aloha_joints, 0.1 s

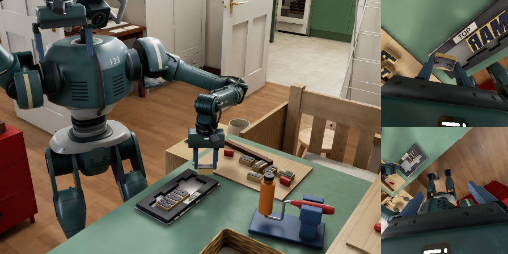R joints 158 29 -112 91 -32 105 -121, 318 -126 1328, 0 0 -100, 0 -100 0, 110. L joints 55 56 -56 117 75 -101 26, 403 248 937, 2 -1 -100, -46 -89 0, 49. Torso joints 408. Base. Camera 1369 -326 1627, -79 42 -44, 47 88 1
[0.965, 0.977, -0.969, 2.046, 1.305, -1.767, 0.460, 0.44, 2.762, 0.509, -1.947, 1.596, -0.559, 1.838, -2.117, 1.00, 0.408, 0.000, 0.000, 0.000]

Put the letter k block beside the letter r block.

[0.991, 0.892, -1.021, 2.059, 1.284, -1.777, 0.190, 0.35, 2.762, 0.509, -1.947, 1.596, -0.558, 1.838, -2.116, 1.00, 0.408, 0.000, 0.000, 0.000]
